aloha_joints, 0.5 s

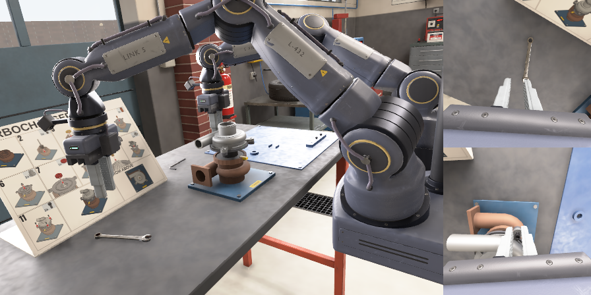R joints -17 62 34 57 134 -85 43, 546 67 137, 0 0 -100, 13 -99 0, 14. L joints -5 45 -63 66 26 75 -21, 509 480 138, 0 -1 -100, 43 -90 1, 22. Torso joints 517. Base. Camera -55 775 394, 61 -73 -32, -78 -61 -10
[-0.096, 0.789, -1.094, 1.144, 0.451, 1.308, -0.368, 0.20, -0.298, 1.084, 0.600, 0.989, 2.344, -1.477, 0.750, 0.12, 0.517, 0.000, 0.000, 0.000]

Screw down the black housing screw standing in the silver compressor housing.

[-0.096, 0.789, -1.094, 1.144, 0.451, 1.308, -0.368, 0.20, -0.317, 1.056, 0.526, 1.008, 2.407, -1.442, 1.241, 0.06, 0.517, 0.000, 0.000, 0.000]
